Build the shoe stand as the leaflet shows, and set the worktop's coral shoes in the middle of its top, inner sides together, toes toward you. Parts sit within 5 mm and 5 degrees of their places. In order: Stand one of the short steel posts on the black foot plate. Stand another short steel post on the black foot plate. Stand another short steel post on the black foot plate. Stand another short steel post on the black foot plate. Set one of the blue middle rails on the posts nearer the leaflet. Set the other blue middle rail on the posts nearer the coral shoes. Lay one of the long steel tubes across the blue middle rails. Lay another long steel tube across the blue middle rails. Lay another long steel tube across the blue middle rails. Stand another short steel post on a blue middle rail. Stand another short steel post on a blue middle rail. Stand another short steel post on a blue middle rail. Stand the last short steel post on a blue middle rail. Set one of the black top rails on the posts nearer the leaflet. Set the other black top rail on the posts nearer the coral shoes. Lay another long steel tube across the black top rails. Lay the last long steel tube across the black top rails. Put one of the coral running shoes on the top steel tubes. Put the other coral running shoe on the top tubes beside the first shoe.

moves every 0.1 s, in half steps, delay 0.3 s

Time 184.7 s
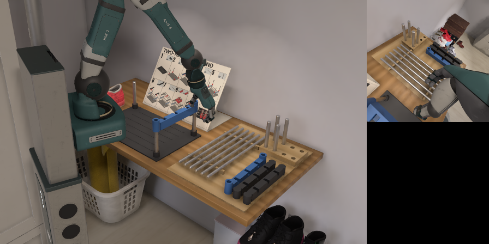C528 R518677605472585544573549452062t515508624i524585625m507586625e453552576

R525510481490452501500
R525510481490452503500
R525510481490450503500
R525510481492450504500
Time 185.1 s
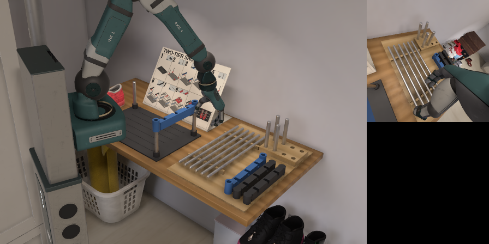C528 R524679600458588523585547477062t515508624i524585625m507586625e461555576

R523510483492450504500
R523510483492450504500
R523510483494452504500
R521510481494452506500
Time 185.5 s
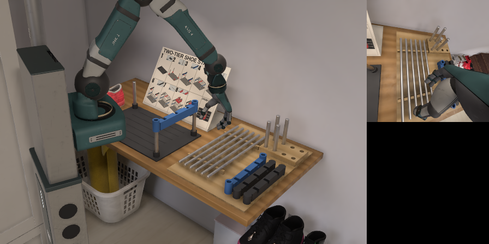C528 R529682595451587499587549506062t515508624i524585625m507586625e468559576

R521510481494450506500
R521512483496450504500
R519512483496450504500
R519510483496450504500
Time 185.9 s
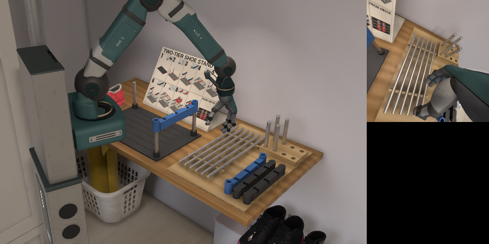C528 R534684590452584476577554535062t515508624i524585625m507586625e474563577

R521510481496450506500
R521510481498450506500
R519510481498452506500
R517510481498452504500
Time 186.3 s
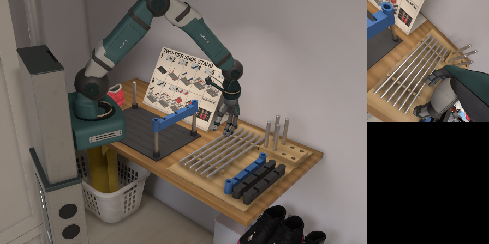C528 R538686585462582457557557559062t515508624i524585625m507586625e479567577

R517510479500450504500
R519510479500450506500
R519510479500450506500
R519510479502450506500
